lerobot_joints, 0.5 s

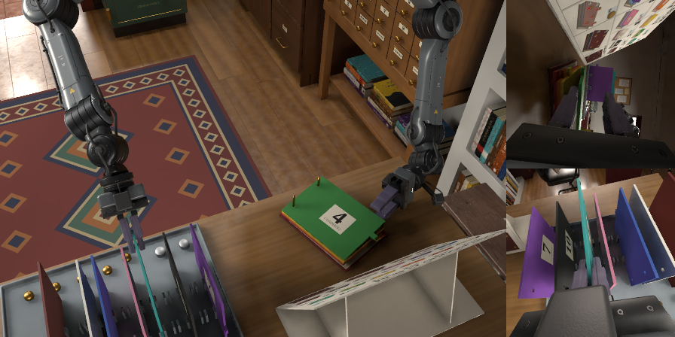R joints 39 51 -66 81 -13 -15 68, 637 -300 170, 72 26 -65, 34 -94 0, 9. L joints 13 35 -60 49 18 52 -52, 484 251 58, 69 -72 -9, -2 -15 99, 41. Torso joints 641. Base. Camera 1271 -58 1081, -68 1 -73, 3 100 -2
{"right_j1.pos": 38.6, "right_j2.pos": 51.0, "right_j3.pos": -65.9, "right_j4.pos": 81.1, "right_j5.pos": -13.4, "right_j6.pos": -15.0, "right_j7.pos": 68.2, "right_grip.pos": 10, "left_j1.pos": 13.2, "left_j2.pos": 35.2, "left_j3.pos": -59.5, "left_j4.pos": 49.4, "left_j5.pos": 17.9, "left_j6.pos": 51.9, "left_j7.pos": -51.8, "left_grip.pos": 43, "t1.pos": 641.3, "forward.pos": 0.0, "left.pos": 0.0, "turn_left.pos": 0.0}

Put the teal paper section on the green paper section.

{"right_j1.pos": 46.3, "right_j2.pos": 59.3, "right_j3.pos": -62.5, "right_j4.pos": 96.6, "right_j5.pos": -26.4, "right_j6.pos": -21.5, "right_j7.pos": 76.8, "right_grip.pos": 0, "left_j1.pos": 8.7, "left_j2.pos": 47.6, "left_j3.pos": -58.7, "left_j4.pos": 69.5, "left_j5.pos": 18.2, "left_j6.pos": 41.2, "left_j7.pos": -49.0, "left_grip.pos": 43, "t1.pos": 640.3, "forward.pos": 0.0, "left.pos": 0.1, "turn_left.pos": 0.0}
